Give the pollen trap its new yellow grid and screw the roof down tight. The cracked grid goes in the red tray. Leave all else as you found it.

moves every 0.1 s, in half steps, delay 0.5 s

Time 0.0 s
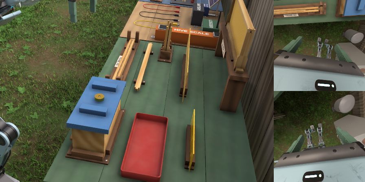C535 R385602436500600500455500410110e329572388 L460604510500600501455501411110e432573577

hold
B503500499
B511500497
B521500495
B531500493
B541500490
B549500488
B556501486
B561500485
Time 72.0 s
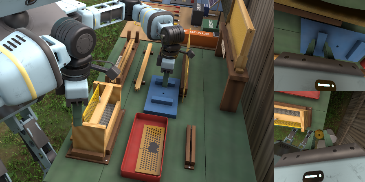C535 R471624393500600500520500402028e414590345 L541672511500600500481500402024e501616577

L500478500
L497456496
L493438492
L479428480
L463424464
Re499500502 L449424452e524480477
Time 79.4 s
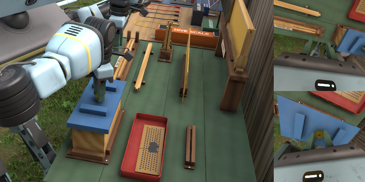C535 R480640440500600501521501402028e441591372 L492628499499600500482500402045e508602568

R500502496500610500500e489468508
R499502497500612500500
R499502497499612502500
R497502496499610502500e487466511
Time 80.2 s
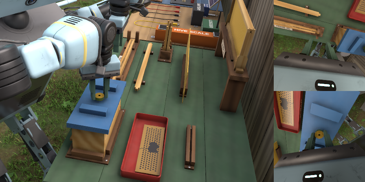C535 R481640440500600501401500487028e437579375 L492628499499600500482500402045e508602568

R496502498499612502500
R495502497499610502500 L498500499
R495502497499610502500
R496502498499610502500e482462533
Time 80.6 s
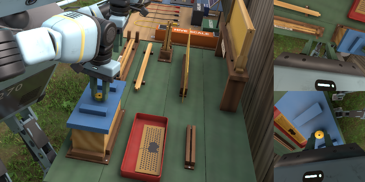C535 R481640440501600501422500563028e435572378 L492628499499600500482500402045e508602568

R496502500501610503500
R496502500501608503500
R496502500499606502500e488478526
R496502500499604502500e498494508
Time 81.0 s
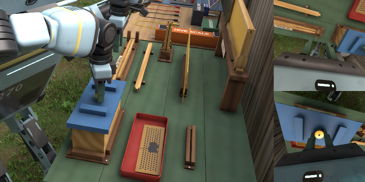C535 R481640439501600500494500600028e431564383 L492628499499600500482500402045e508602568

R497502501500604500500e499498502
R497502501500604500500e498496508
R497502501501602503500e495492513
R497502501500574500500e496492511
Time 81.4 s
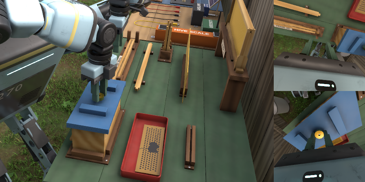C535 R481640439501600500569500572028e427557390 L491628498499600500482500402045e508602568

R499502502500532500500
hold
hold
R499502502500498500510
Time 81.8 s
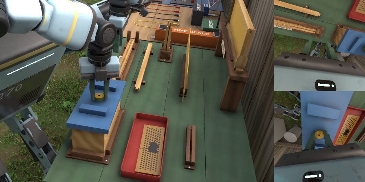C535 R481640439500600500600500503028e427556391 L491628498499600500482500402045e508602568

hold
hold
hold
hold
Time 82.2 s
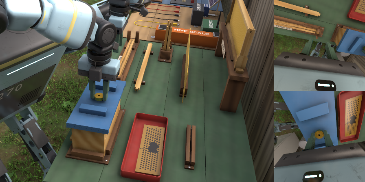C535 R480640439500600500598500479028e426555392 L491628498499600500482500402045e508602568

R500500500500468500500e517528466
R500500500499424502500e539572428
R501500498500402500500e548596421
R504500497500396500500
R501500498500396500500
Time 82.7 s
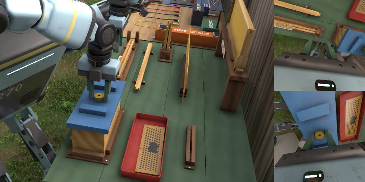C535 R480641439500600500598500480038e427556392 L491628498499600500482500402045e508602568

R499500502500396500500
R500500500500394500500
R501502498500394500500
R500502500500394500500
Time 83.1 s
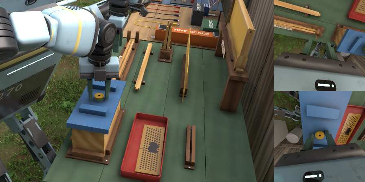C535 R480640439500600500593500536038e435572378 L492628498499600500482500402045e508602568

R499500502500394500500
R499500502500394500500
R500500500500394500500
R500500500500394500500e505516498
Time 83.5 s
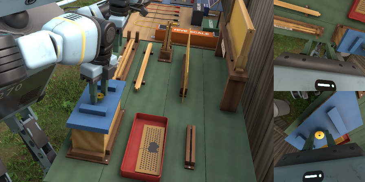C535 R480640439500600500529500596038e438579375 L491628498499600500482500402045e508602568

R502500501500394500500e503508499
R500500500500394500500
R500502500499394502500
R500502500499394502500
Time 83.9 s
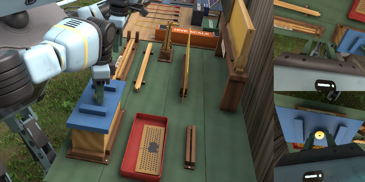C535 R480640439500600500461500592038e440586373 L491628499499600500482500402045e508602568

R500500500500396500500
R500500500500394500500e504516497
R500500500500394500500
R502500501500396500500
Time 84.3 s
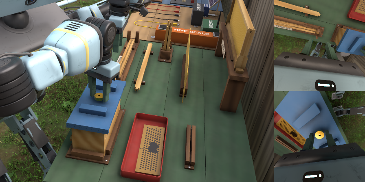C535 R480640439500600500406500535038e441590373 L491628499500600500482500402045e508602568

R500500500500396500500
R500500500500394500500
R500500500500394500500
R500502500499394502500e504512502
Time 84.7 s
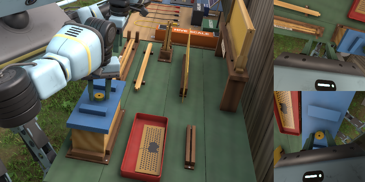C535 R480641439500600500410500456038e442595372 L491628498499600500482500402045e508602568

R500500500500396500500e497486501
R500500500500426500500
R500500500500468500500
hold
